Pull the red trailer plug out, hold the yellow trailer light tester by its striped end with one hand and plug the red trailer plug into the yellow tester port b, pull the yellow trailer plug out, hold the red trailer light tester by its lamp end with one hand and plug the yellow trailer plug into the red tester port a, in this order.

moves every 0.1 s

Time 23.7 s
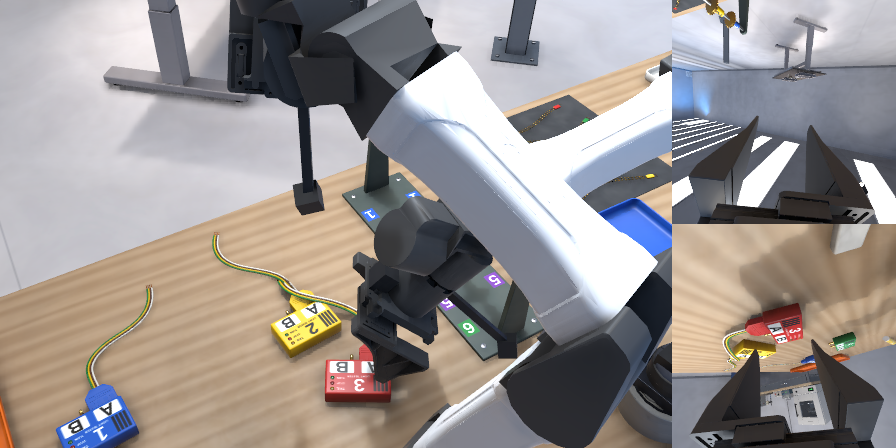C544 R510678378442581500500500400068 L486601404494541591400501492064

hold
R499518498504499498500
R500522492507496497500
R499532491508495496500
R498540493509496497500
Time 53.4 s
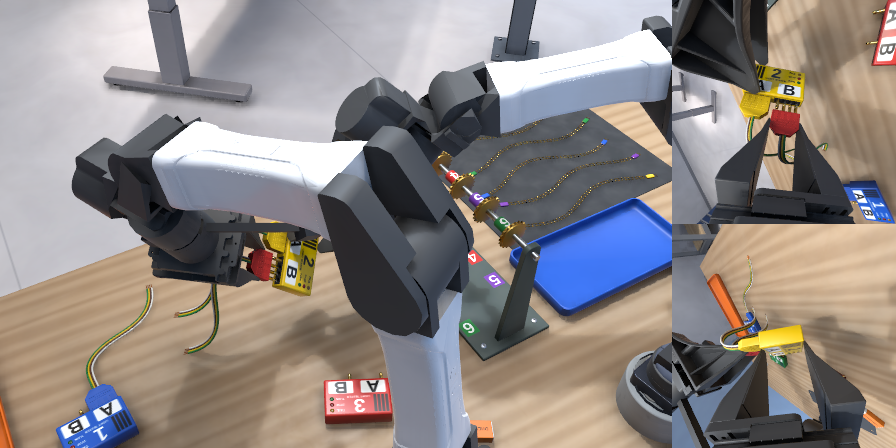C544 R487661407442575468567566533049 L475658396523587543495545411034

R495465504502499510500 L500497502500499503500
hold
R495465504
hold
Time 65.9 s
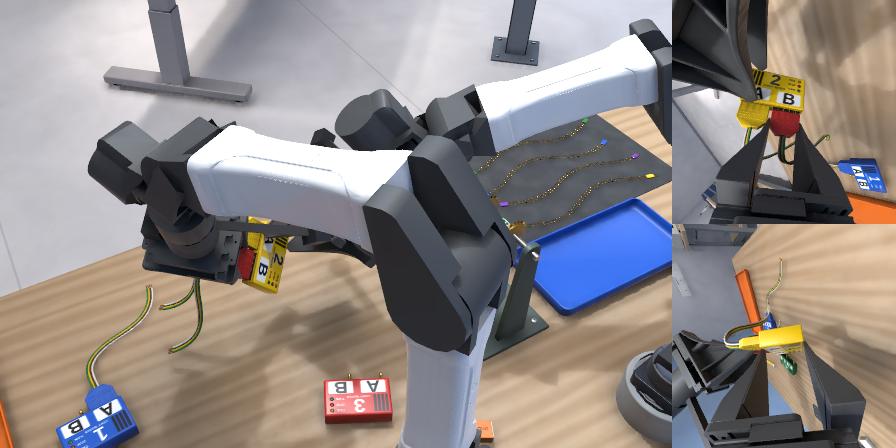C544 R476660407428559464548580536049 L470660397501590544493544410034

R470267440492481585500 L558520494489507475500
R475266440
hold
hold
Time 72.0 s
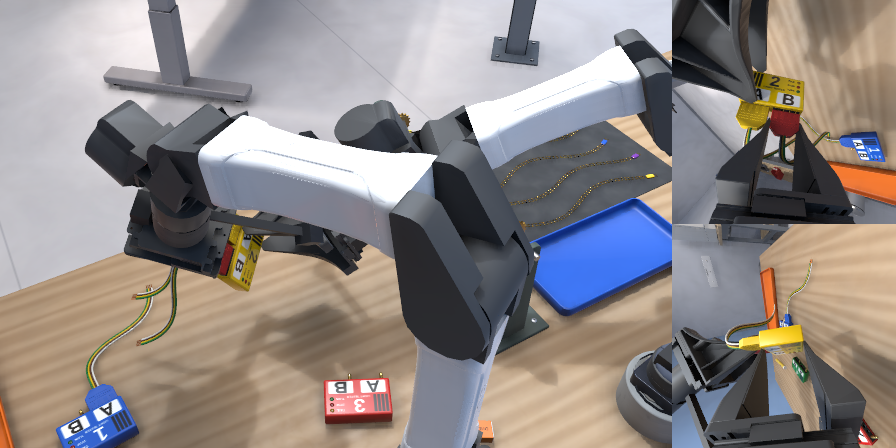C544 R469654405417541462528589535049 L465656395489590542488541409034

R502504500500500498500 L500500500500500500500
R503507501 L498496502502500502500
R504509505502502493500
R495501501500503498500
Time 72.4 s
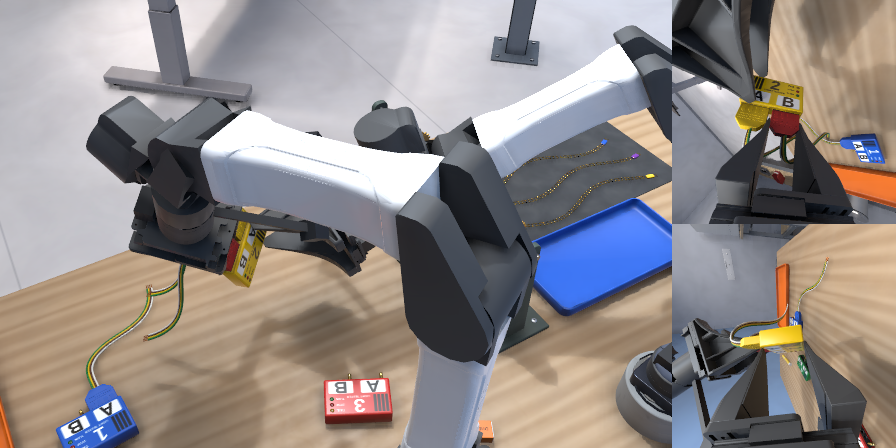C544 R474650404414529458513592536049 L468653395492589544486543411034

L488513500
R472503496499501498460
hold
R487490494499499504500
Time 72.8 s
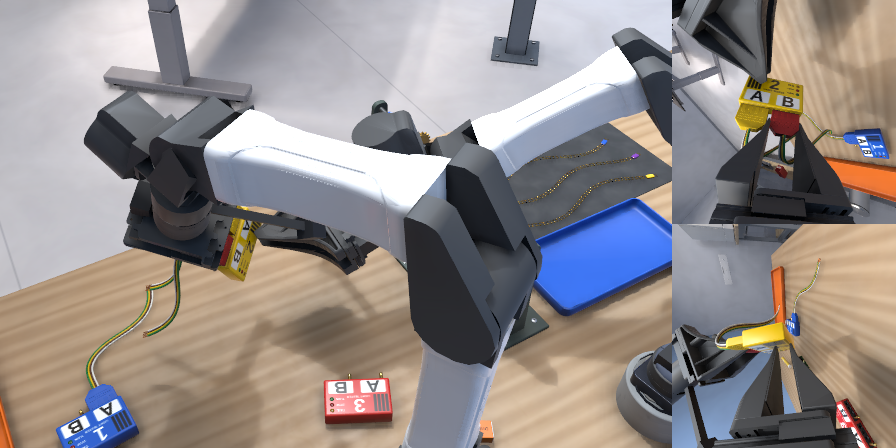C544 R471658405416537459523591535004 L464652395486588545486544411034

hold
R492481493
hold
hold
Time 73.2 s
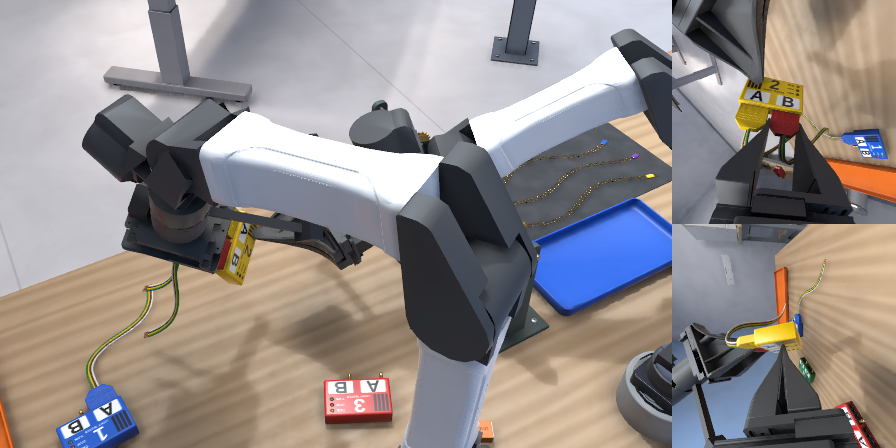C544 R470657405416535459522591535000 L464653395486589544486543411034

hold
hold
hold
hold
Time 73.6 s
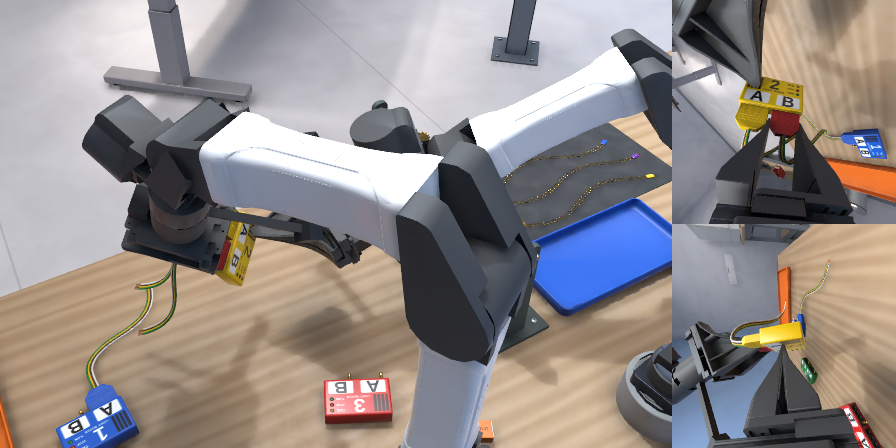C544 R470656405415534459520592535000 L464654395486589544487542410034

hold
hold
hold
hold
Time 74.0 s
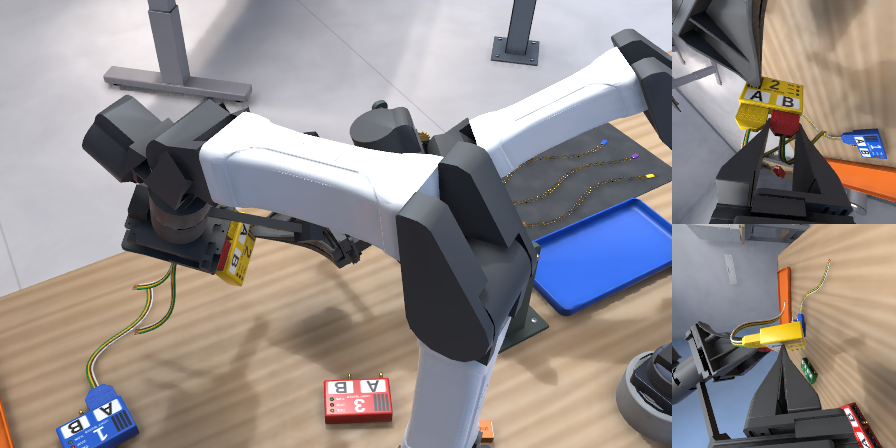C544 R470655405415534459520592535000 L464654395486589544487542410034

hold
hold
hold
hold
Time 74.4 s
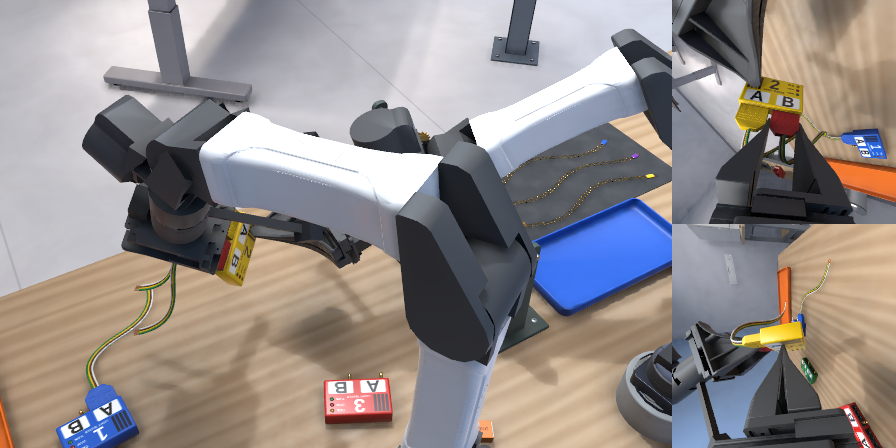C544 R470655405415534459520592535000 L464654395486589544487542410034

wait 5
R498490493500499504540
R500490493500499504540
R503489492500499504540
R505489492500499504540
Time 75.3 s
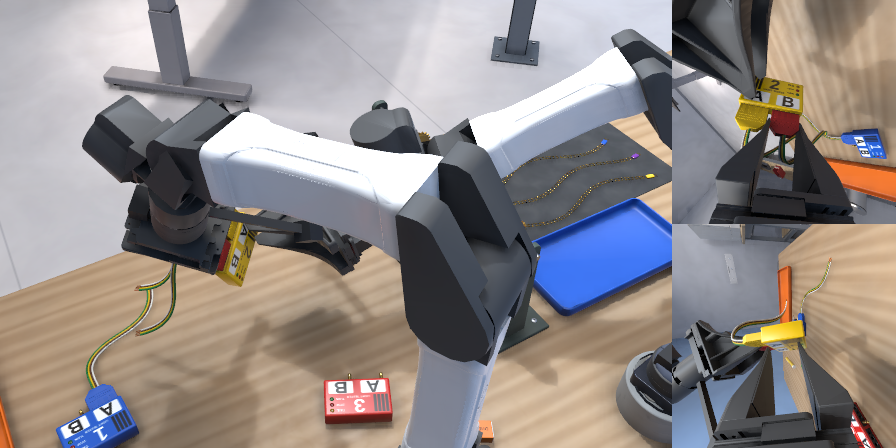C544 R470655404415534459520592535035 L464654395486589544487542410034

R505490493500499504526
R505490494 L505508500
R504485495
R503482495
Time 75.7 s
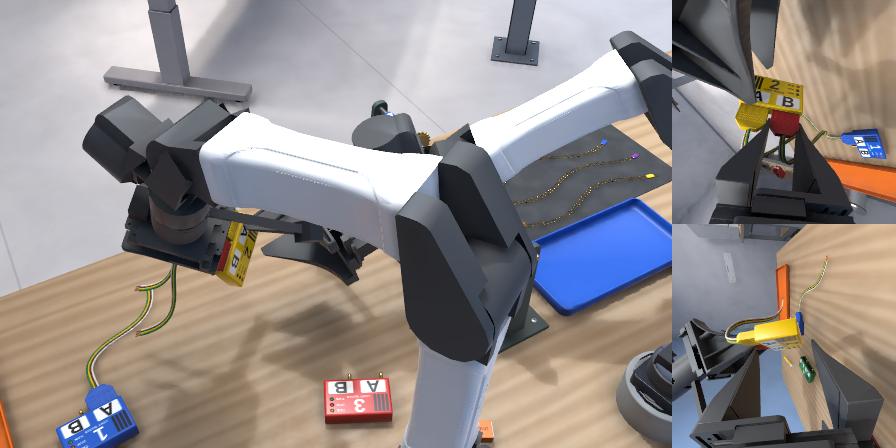C544 R471657404415534459520592535068 L464654395486589544487542410034

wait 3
L503504500499500498500
L500501500500500500500
L500500500
hold
hold
R503488496
R501494498500500501500
R500499500500500500500
R500500500
hold
hold
R497500503504501499500
R493500507507503497500
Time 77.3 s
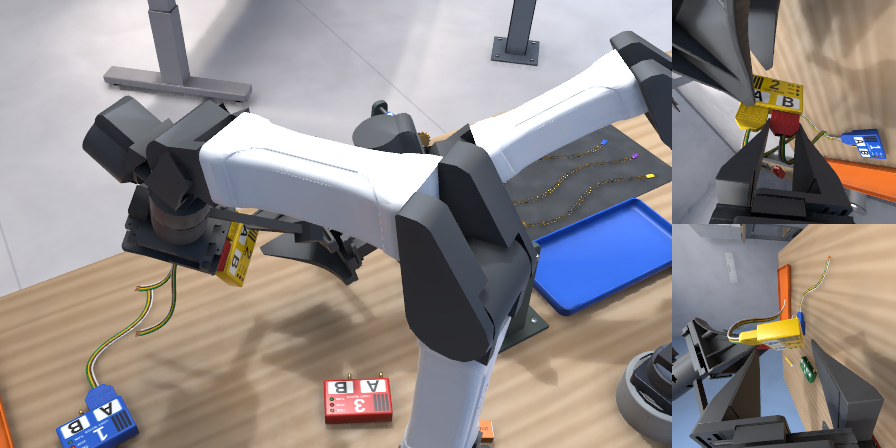C544 R471657404415534459519592535068 L464654395486589544487542410034

R491499509509504495500
R490498511510504494500
R492506509509504494500
R495510507
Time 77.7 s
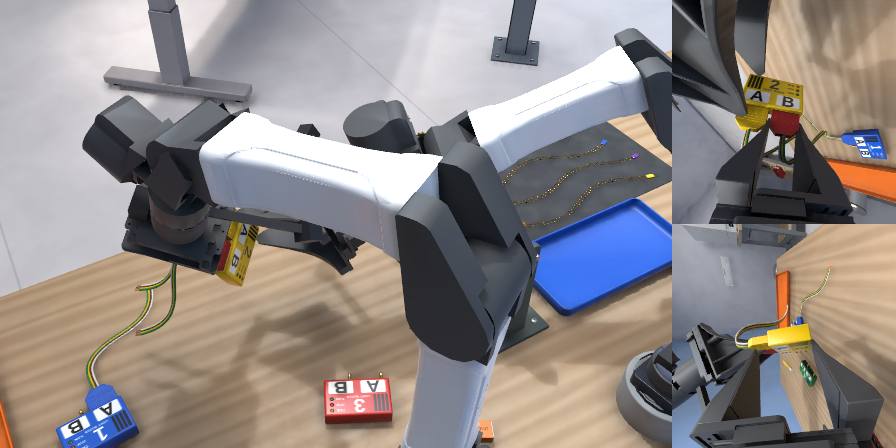C544 R469654406415539463523589539068 L464654395486589544487542410034

hold
hold
hold
hold
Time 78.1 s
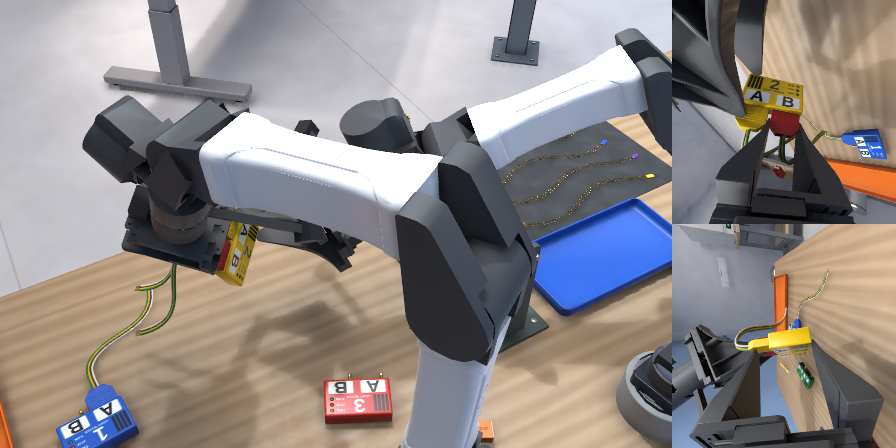C544 R469654406416540465524588542068 L464654395486589544487542410034

R496511503503501497500
R496513506503502496500
R496515510503502495500
hold
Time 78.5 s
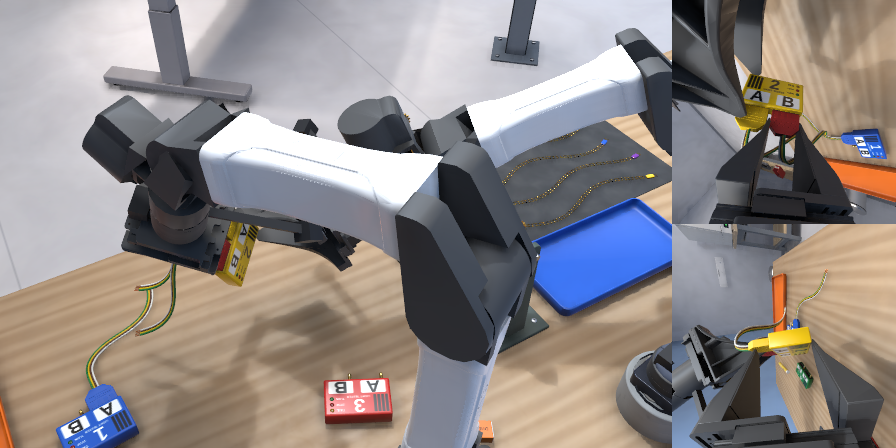C544 R469654407416542465525587542068 L464654395486589544487542410034

R497515509
R497515508
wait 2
R498521504499501497500
R500526500497500496500
R500529499496499496500
R500531500
R500531500496500496500
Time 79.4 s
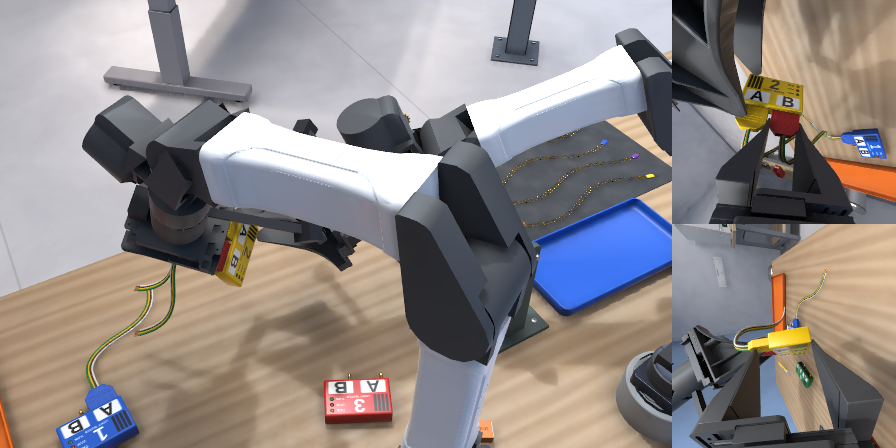C544 R469654407417542464526587542068 L464654395486589544487542410034

hold
R499528501497500496500
hold
hold
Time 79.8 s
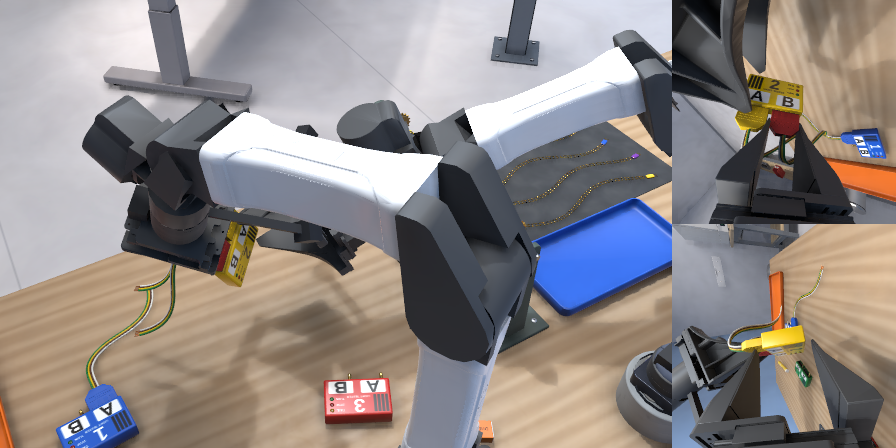C544 R469656406417542463527587540068 L464654395486589543487542410034

R500497504498500502460
R501474505498501506460
R502469505498501507460
R501467504498501507490
R502468502498500507490
R502469500498499506490
hold
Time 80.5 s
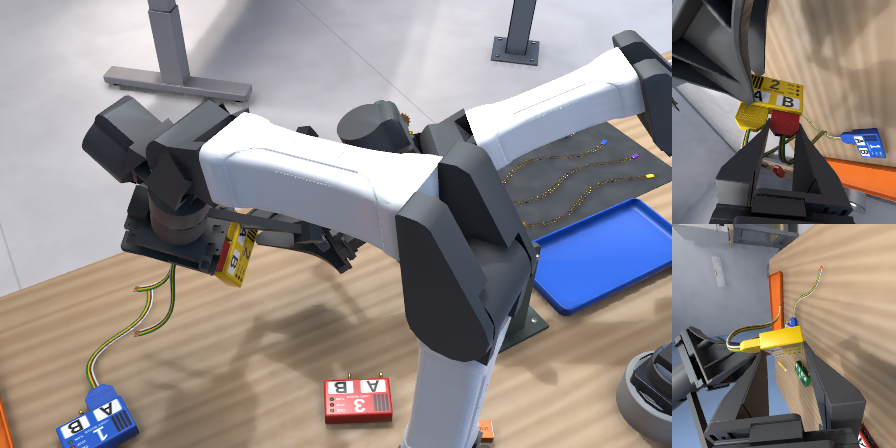C544 R469656407417542463527588540049 L464654395486589543487542410034

hold
R503470500
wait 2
R512505512500504494500 L494494502502500504500
R520534523501507483500 L487488503504499507500
R522540525502508481500 L486487503504499508500
R519534523501507483500 L486488504504499508500
R509500512499503495500 L493493503502500504500
R501466501498499507500 L499498501501500501500
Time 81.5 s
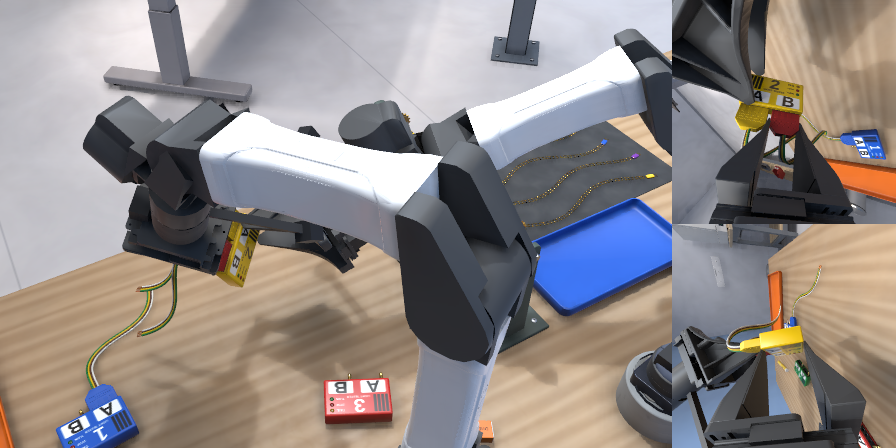C544 R470656407417542463527588540049 L464654395486589543487542410034

R499458498498498510500 L501499501500501500500
R499458498498498510500
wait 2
R500462499498499509500 L500499496500500501510
R500464500498499508500 L501499493500501501500
R501465499 L503497494502501501500
R501466498499499507500 L505494495503502500500
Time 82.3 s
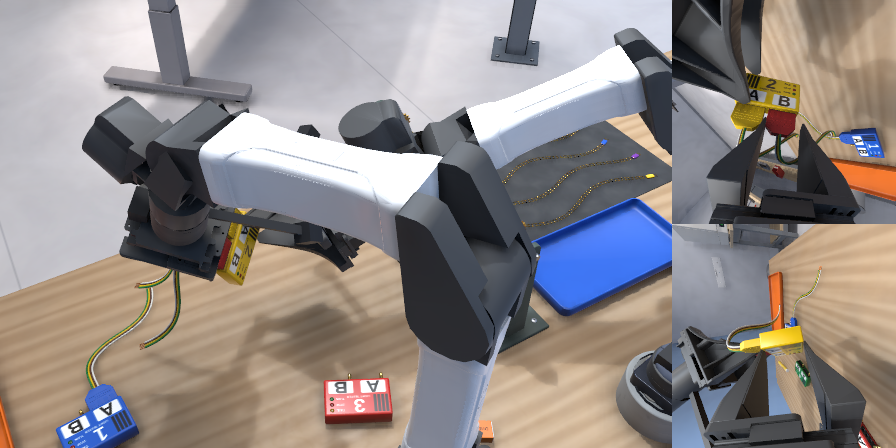C544 R470656407417542463527588539049 L464654394486589543487541410044

L505487495504502501500
L508479493
L516478487502502499500
R501471500498500505500 L527479481501501498500
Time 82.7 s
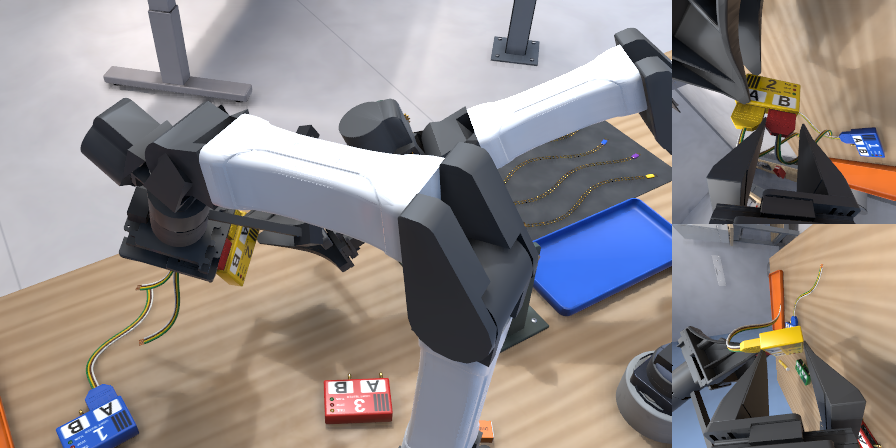C544 R470655406417542462526588539049 L464654393486589544486542410044

R501496502491505495500 L537477476
R503524504482511483500 L544477472501504497500
R507539501474517473500 L545484471500513499500
R511548502469522465500 L543492472500526500500
